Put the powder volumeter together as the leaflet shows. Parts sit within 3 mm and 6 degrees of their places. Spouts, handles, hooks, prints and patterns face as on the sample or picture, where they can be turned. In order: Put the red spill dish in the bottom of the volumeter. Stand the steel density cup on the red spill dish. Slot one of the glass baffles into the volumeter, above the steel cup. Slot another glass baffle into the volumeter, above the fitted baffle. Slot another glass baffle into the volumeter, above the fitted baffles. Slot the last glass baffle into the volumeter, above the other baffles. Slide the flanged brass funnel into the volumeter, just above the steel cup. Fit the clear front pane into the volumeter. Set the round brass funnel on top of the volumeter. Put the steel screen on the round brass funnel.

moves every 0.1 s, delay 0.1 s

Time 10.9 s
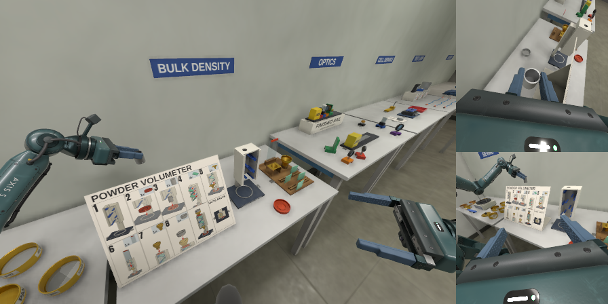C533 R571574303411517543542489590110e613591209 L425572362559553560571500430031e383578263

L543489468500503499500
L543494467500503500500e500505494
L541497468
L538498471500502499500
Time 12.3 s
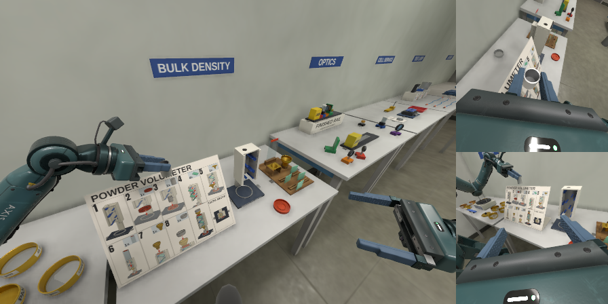C533 R571574303411517543542489590110e614591209 L456567338563553557567500426031e382581259

B502490505
B503487506
B504484509
B505481511
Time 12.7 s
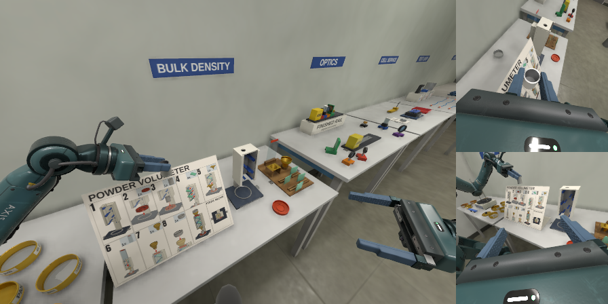C533 R571574303411517543542489590110e613591208 L456567338563553557567500426031e381581260

B506478512
B506476513
B507473515
B507471516
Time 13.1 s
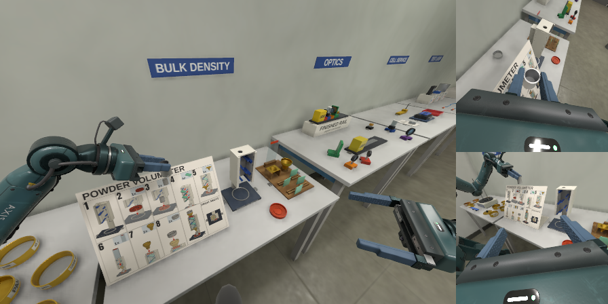C533 R571574303411517543542489590110e612591208 L456567338563553557567500426031e381580260

B508469517
B508467518
B509465519
B509463520
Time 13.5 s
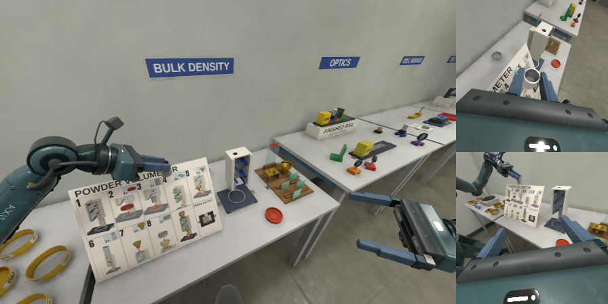C533 R571574303411517543542489590110e614591209 L456567338563553557567500426031e382580259

B510462521
B510462521
B510461521
B510461521
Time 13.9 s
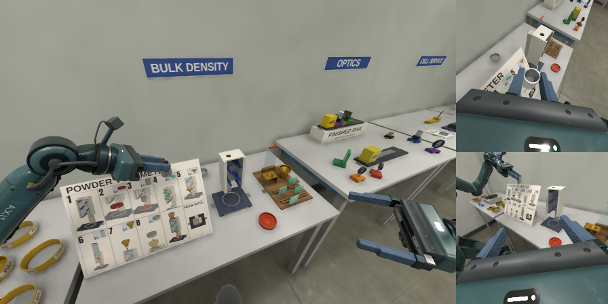C533 R571574303411517543542489590110e611591208 L456567338563553557567500426031e380580260

B510461522
B510461522
B510461521
B510462521
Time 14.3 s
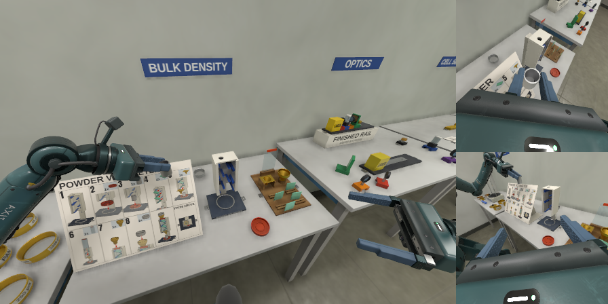C533 R571574303411517543542489590110e611591208 L456567338563553557567500426031e380580260

B510463520
B509464520
B509466519
B508468518
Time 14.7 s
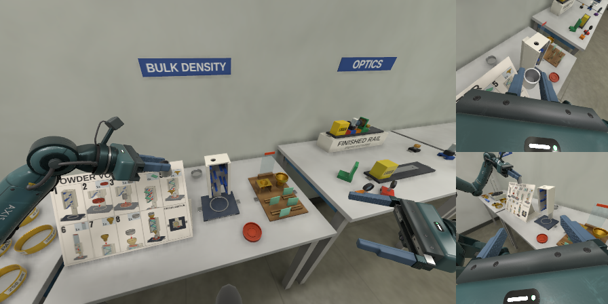C533 R571574303411517543542489590110e611591208 L456567338563553557567500426031e381580260

L500500500 B508470516
B507472515
B507474514
B506477513
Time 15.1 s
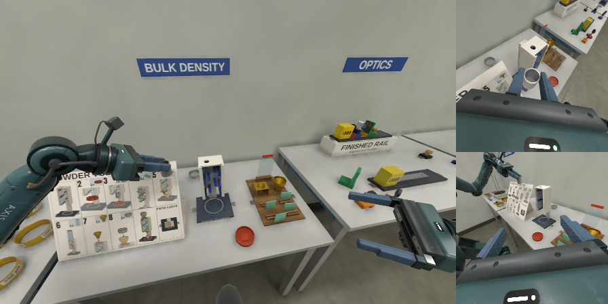C533 R571574303411517543542489590110e612591208 L456567338563553557567500426031e381580260

B505480511
B504483509
B503485508
B503488506
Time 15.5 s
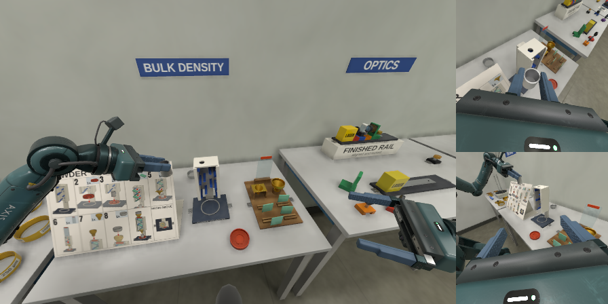C533 R571574303411517543542489590110e613591208 L456567338563553557567500426031e381581260

B502492504
B501496503
hold
hold
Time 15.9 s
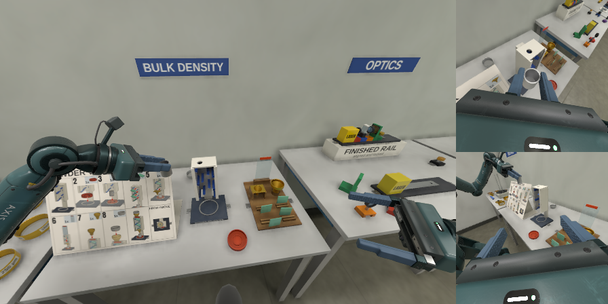C533 R571574303411517543542489590110e613591209 L456567338563553557567500426031e382581259

hold
R500495503498499500500
R500488506495497500500
R497478513492495500500
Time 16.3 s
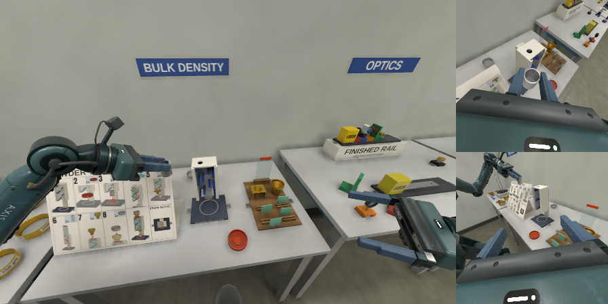C533 R571573303411518542541491591110e614591210 L456567338563553557567500426031e382581259

R492470519489494501500
R482467526488498504500
R474469530489503507500e523466534
R468479531490508510500e516473524
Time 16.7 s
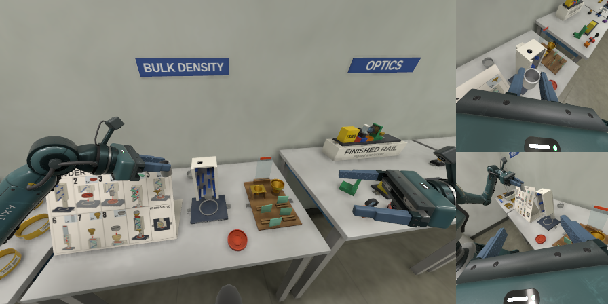C533 R565560312408521534536507593110e626580224 L456567338563553557567500426031e382580259

R467491529491511512500e509482517
R470502525493513512500
R473510521494514512492
R476518517493515512500
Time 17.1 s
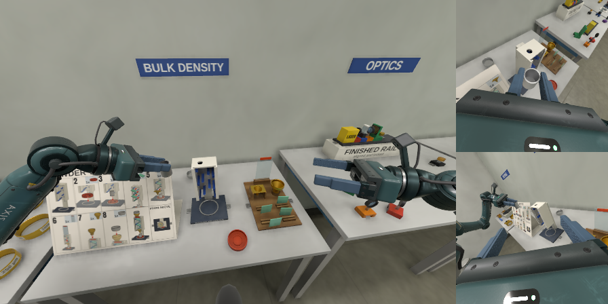C533 R552558324412511546547525585110e631570232 L456567338563553557567500426031e382581259

R478525514493515511500
R479534510493515510500
R480542506492514509500
R482549501492512506500
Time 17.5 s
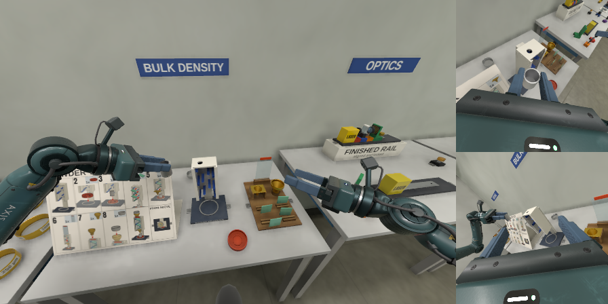C533 R543570330422504563558543569102e631571235 L456567338563553557567500426031e382581259

R483553498493509502500
R484555497494507497500
R484555497494506494500
R483555497495505490500
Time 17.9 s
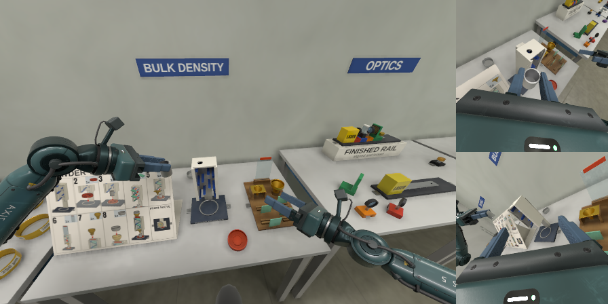C533 R535592330431509572566549557102e630572241 L456567338563553557567500426031e382581259

R479555496496504488500
R477553496496503485500
R476550496496503482500
R477544496496503481500
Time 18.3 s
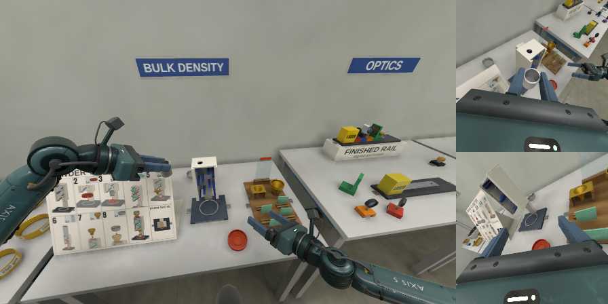C533 R526614329440525576578539549102e624579252 L456567338563553557567500426031e382581259

R478540494496503481500
R480536492496503480500
R481533491496503481500
R483529491497504483500
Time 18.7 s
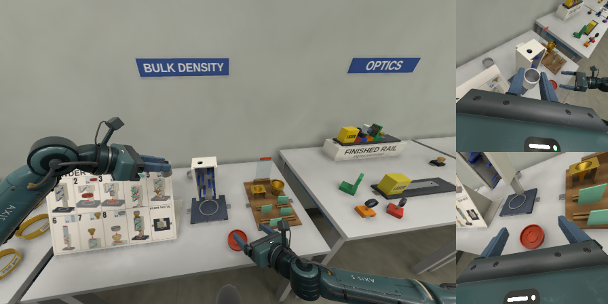C533 R517631326454545576588517543102e614587264 L456567338563553557567500426031e382581259

R486525492497506485500
R490518494498506489500
R494511496499505493500
hold
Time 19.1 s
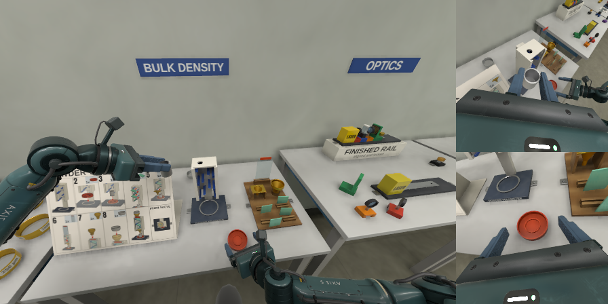C533 R512641323469555578593501536102e602595269 L456567338563553557567500426031e382581259

R499501500
R500500501500500500500
hold
R500499500
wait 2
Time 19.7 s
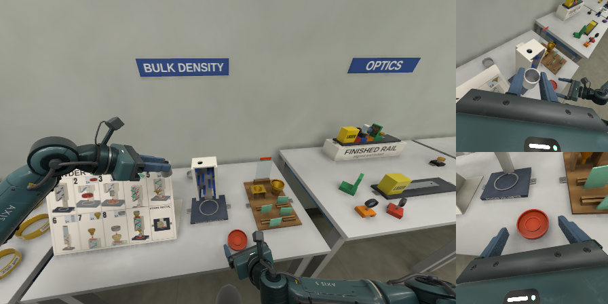C533 R511641323472556578594500535102e600597269 L456567338563553557567500426031e382581259

hold
R498501504
R497502508
R495505511
R495509512
